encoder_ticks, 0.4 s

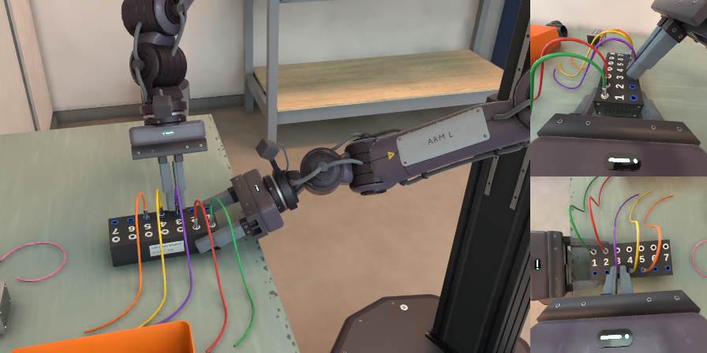R joints 60 43 -85 72 -49 4 -138, 556 -178 61, 16 43 -89, 94 -33 1, 4. L joints 25 -6 -86 46 42 -18 -135, 534 -145 22, 88 -32 -35, -34 -94 0, 70. Torso joints 842. Base. Camera 847 472 550, -49 -69 -53, -82 57 1
2727,2534,1084,2867,1492,2089,482,4,2328,1982,1070,2575,2528,1841,513,70,842,0,0,2048

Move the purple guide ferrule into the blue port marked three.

2725,2529,1081,2861,1492,2088,481,0,2327,1982,1069,2573,2531,1845,514,55,841,0,0,2048
